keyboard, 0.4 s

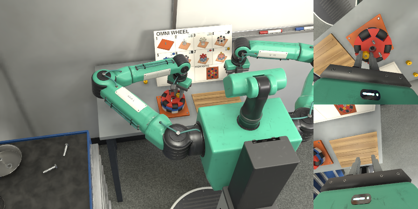R 390 1206 1191, 0 100 1, 99 0 16, 35. L 119 1271 1147, 0 100 0, -85 0 53, 20. Base. Camera 1362, 1 76 65, 100 -1 0

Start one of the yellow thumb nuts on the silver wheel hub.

L> e12 x11
